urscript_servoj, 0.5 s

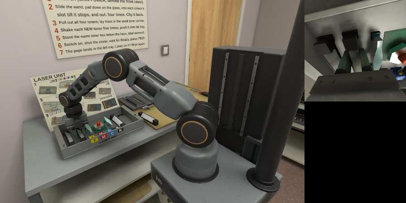R joints 60 51 74 0 55 28, 345 -484 25, 0 0 -100, -100 -4 0, 25. Torso joints 496. Base. Camera 428 312 495, -50 -77 -40, -83 55 -4
servoj([1.0392, 0.8939, 1.2922, 0.0029, 0.9552, 0.4851])
rq_move(187)
set_torso([0.496])
set_base([0.000, 0.000, 0.0000])

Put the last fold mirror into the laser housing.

servoj([1.0495, 0.8026, 1.2992, 0.0029, 1.0388, 0.4751])
rq_move(162)
set_base([0.000, 0.000, 0.0005])
